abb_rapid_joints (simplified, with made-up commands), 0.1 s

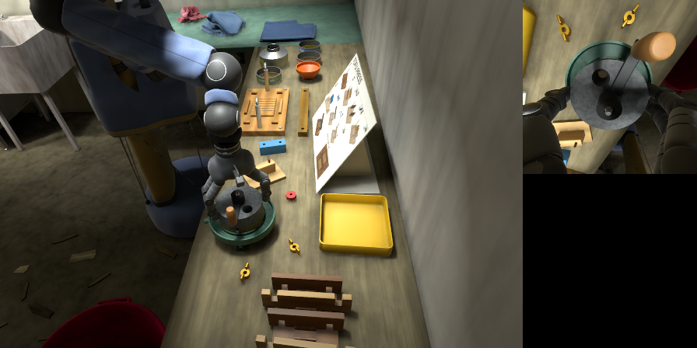R joints 24 133 -52 94 -66 37 -111, 263 -963 113, 0 0 -100, -100 -9 0, 119, tips 0 -73 176, 15 68 178, -15 69 178. Torso joints 445. Base. Camera 257 -1622 796, 8 74 -67, 98 -19 -9
MoveAbsJ [23.9,133.4,-52.4,93.9,-65.8,37.0,-111.5], v10, fine, tool0;
g_MoveTo 119.2;
Set_thumb [0.0,-73.5,176.5];
Set_index [15.2,68.0,178.0];
Set_middle [-15.2,68.5,178.0];
Set_torso [444.7];
Set_base [0.0,0.0,0.0];

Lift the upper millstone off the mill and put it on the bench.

MoveAbsJ [23.8,133.4,-52.4,93.9,-65.8,37.0,-111.5], v10, fine, tool0;
g_MoveTo 85.8;
Set_thumb [0.0,-48.5,178.5];
Set_index [15.2,49.0,179.0];
Set_middle [-15.2,48.5,179.0];
Set_base [0.0,0.2,0.0];
